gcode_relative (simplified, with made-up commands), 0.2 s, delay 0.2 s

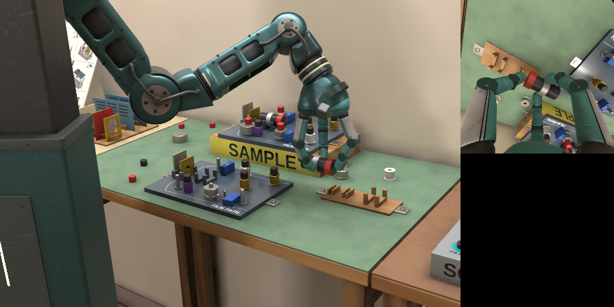R 186 -453 83, -1 -1 -100, 50 87 -1, 39, tips 0 -32 152, 22 13 154, -22 13 154. Base. Camera -840 -434 480, 93 14 -35, 13 -99 -6

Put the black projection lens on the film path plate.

G91 G1 X12.0 Y45.3 Z2.2 A0.0 B-0.2 C-0.5 S24.0
